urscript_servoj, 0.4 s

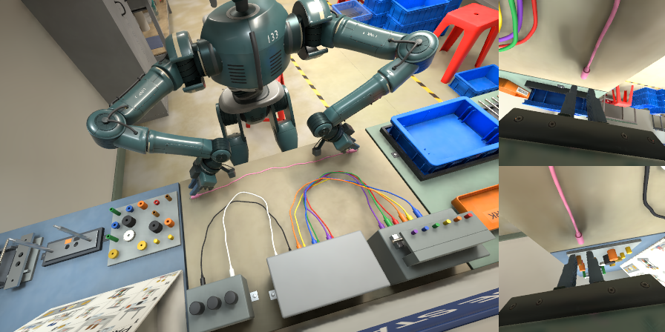R joints 96 46 -126 126 -114 105 -10, 340 -325 856, 5 -69 -73, 100 7 0, 19. L joints 93 35 -123 121 -108 107 -3, 345 278 853, 4 70 -71, -100 4 -1, 19. Torso joints 366. Base. Camera 781 -130 1538, -57 3 -82, 25 96 -14
servoj([1.6674, 0.8000, -2.1958, 2.1929, -1.9977, 1.8313, -0.1830]) # right
rq_move(211) # right
servoj([1.6237, 0.6196, -2.1440, 2.1153, -1.8885, 1.8662, -0.0554]) # left
rq_move(211) # left
set_torso([0.366])
set_base([0.000, 0.000, 0.0000])

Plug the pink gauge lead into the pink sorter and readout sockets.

servoj([1.6455, 0.7889, -2.2019, 2.1722, -2.0141, 1.8170, -0.1800]) # right
servoj([1.6093, 0.6162, -2.1524, 2.1061, -1.9061, 1.8517, -0.0565]) # left
set_base([0.000, 0.000, -0.0001])
